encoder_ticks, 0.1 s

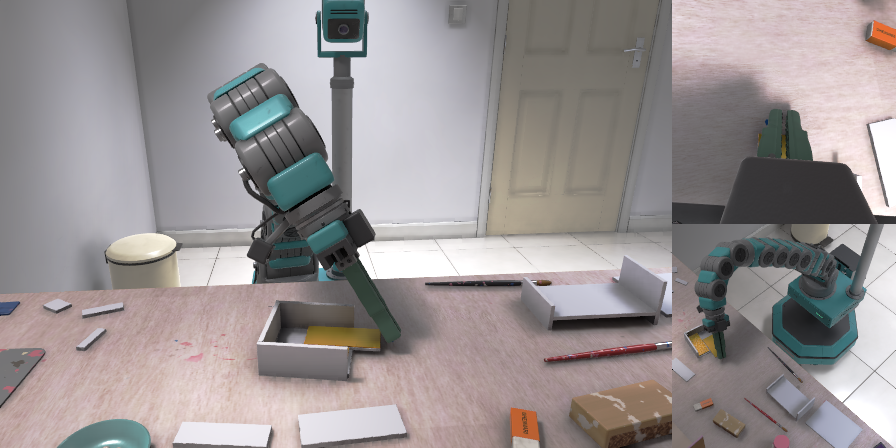R joints -11 16 8 3 21 34 -76, 757 132 784, 28 49 -82, 96 -21 20, 4. Torso joints 198. Camera 1265 33 1098, -94 7 -34, 8 100 -1
1927,2230,2136,2083,2282,2430,1178,4,198

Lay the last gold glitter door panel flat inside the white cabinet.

1940,2225,2114,2089,2239,2421,1226,7,198
